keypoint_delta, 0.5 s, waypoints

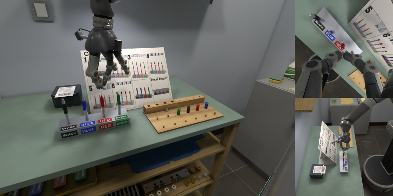R -157 195 501, -13 99 2, 38 3 92, 0, tips 0 -16 177, 30 125 157, 0 8 176, -30 125 157. Camera 389, 1 46 89, 100 -3 0

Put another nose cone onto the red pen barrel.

R494511498500499503497499495t500509496m500485493r500501501
